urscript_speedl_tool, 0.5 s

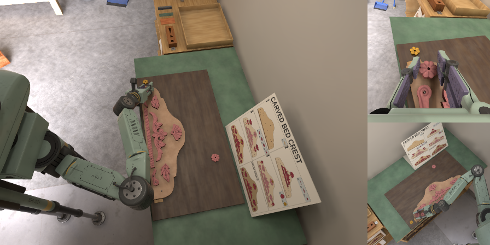R -157 938 661, 26 55 79, 96 -21 -16, 34. Base. Camera 1004, 3 90 44, 100 -3 0

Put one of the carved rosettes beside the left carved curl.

speedl(in_tool([-0.017, -0.005, 0.014, -0.01, 0.00, 0.00]), a=5)
rq_move(255)
set_base([0.000, 0.000, 0.000])
